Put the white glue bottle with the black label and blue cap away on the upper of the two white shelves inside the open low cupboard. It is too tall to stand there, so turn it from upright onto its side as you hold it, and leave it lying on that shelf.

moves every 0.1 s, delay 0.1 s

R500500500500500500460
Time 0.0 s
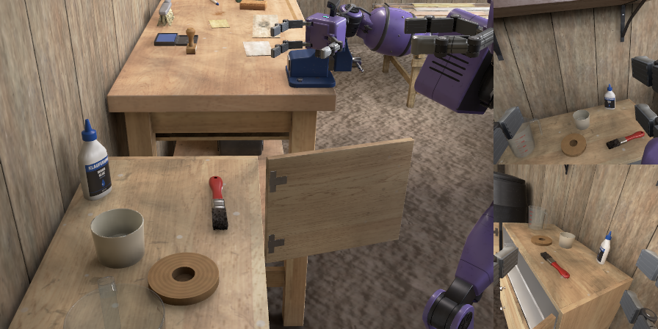C528 R532595573438507422421499562128e652609615 L554545433402507520520490598128e653596370

R496496494500500500460
R490490486501500500460
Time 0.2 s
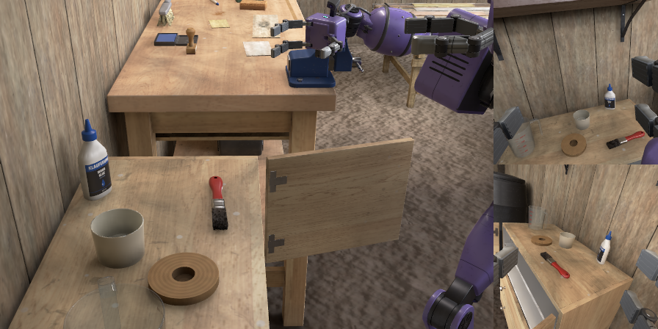C528 R532595572438507422421499562128e652609615 L555545433402507520520490598128e653596370

R481486477502501498500
R473485470503502497460
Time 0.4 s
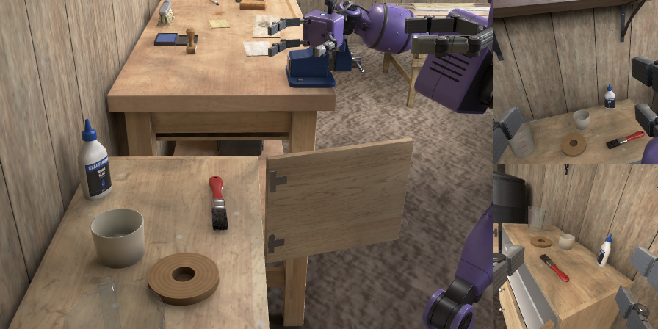C528 R529592569438508422421499562110e650608616 L555545433402507520520490598128e653596370

R468487465504504496466
R464490465505505494500
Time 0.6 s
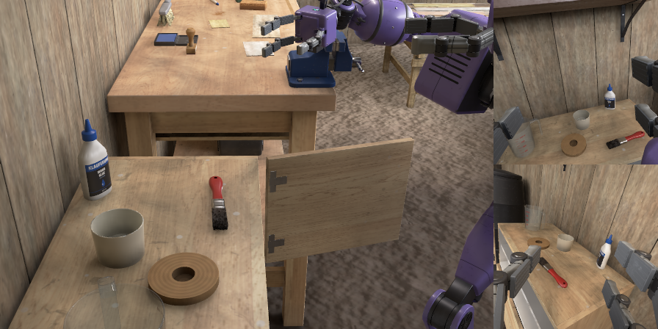C528 R522588561437512423422499563085e644601619 L555545433402507520520490598128e653596370

R461494466506505494500
R458498467506505495500
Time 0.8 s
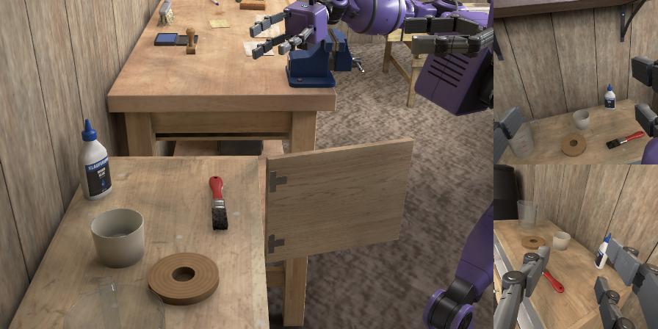C528 R514587554435518426425501566067e637590622 L555545433402507520520490598128e653596370

R457502468505506496500
R456505470504506496500
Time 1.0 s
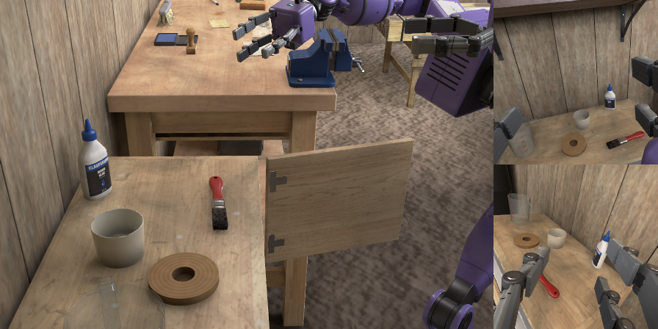C528 R505586547434524429427500568067e626578622 L555545433402507520520490598128e653596370

R455508473503505496500
R454511474503505497500
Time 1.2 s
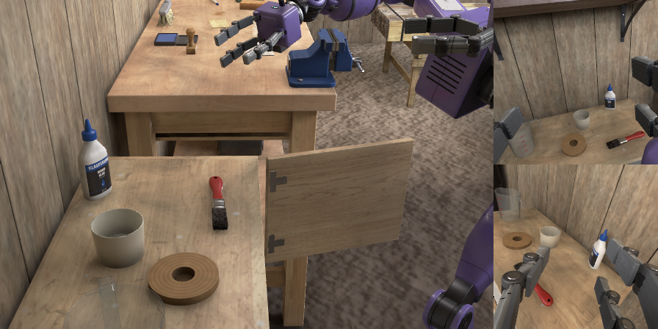C528 R495588540432528432430501571067e615567620 L555545433402507520520490598128e653596370

R454512476502506498500e449476481
R456514478502506498500e450491482
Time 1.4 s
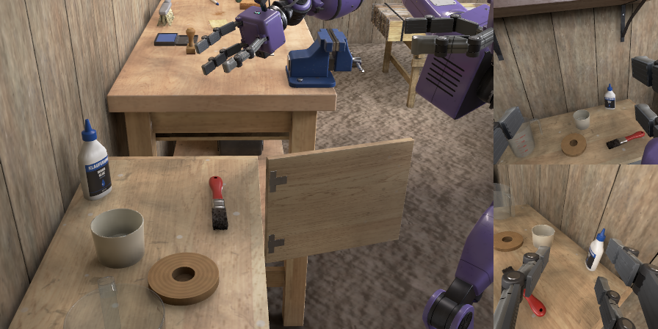C528 R485590535431531435432501573067e603560617 L554545433402507520520490598128e653596370

R456515481501505499500e453500483
R454517483500505500500e453502480
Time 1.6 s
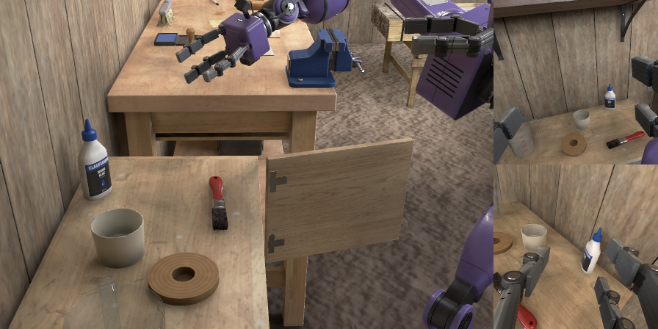C528 R475593530429533438435501576067e592558613 L555545433402507520520490598128e653596370

R452520484501504499500e454503477
R452521486500504499500e456504475
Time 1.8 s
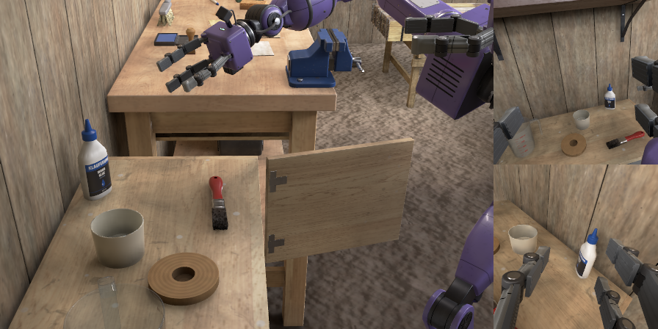C528 R465598526427534440437501578067e582560609 L555545433402507520520490598128e653596370

R455521492500504500500e462516480
R461519497500503501500
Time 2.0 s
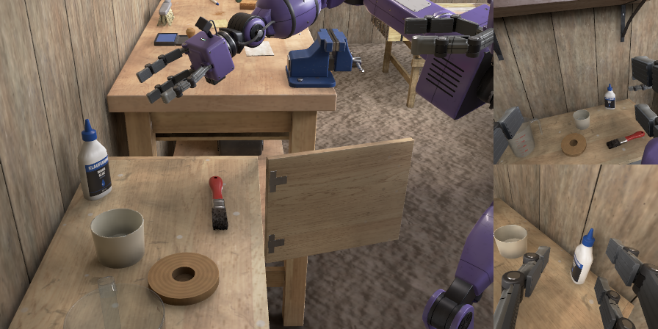C528 R455602523426535442439502579067e572562604 L554545432402507520520490598128e653596370

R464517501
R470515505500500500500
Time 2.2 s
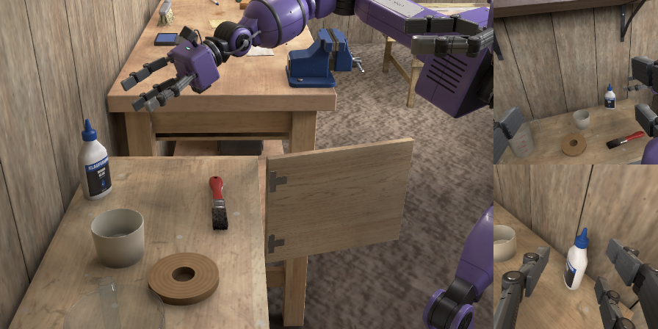C528 R447606522425534443440501580067e565567601 L554545433402507520520490598128e653596370

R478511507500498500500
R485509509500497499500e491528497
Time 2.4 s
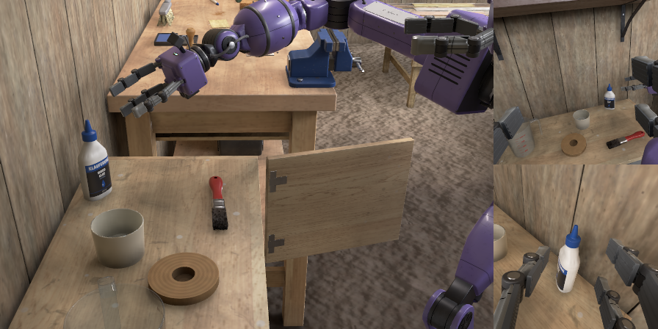C528 R441609523426534442439502579067e560576600 L554545432402507520520490598128e653596370

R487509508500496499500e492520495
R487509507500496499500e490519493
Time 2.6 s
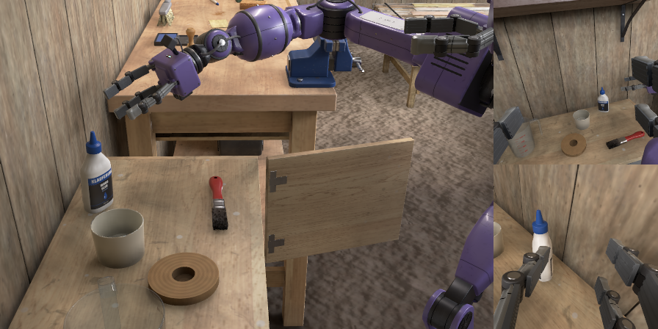C528 R438611525428534440437502577067e558583599 L555545433402507520520490598128e653596370

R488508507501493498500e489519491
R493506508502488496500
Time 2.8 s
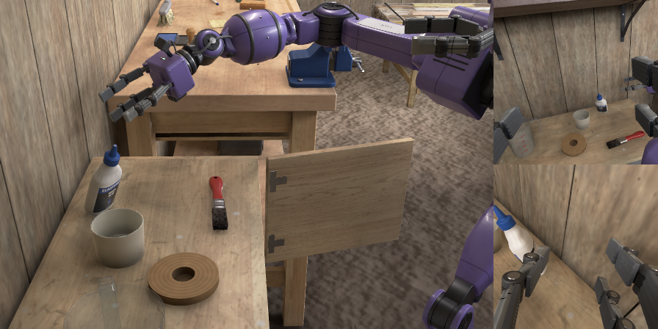C528 R435613526431535437434503575067e556587598 L554545432402507520520490598128e653596370

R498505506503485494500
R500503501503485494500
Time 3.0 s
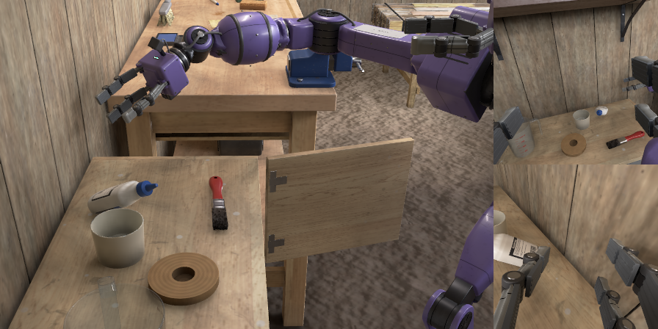C528 R434615528439539431426504567067e553591595 L554545433402507520520490598128e653596370

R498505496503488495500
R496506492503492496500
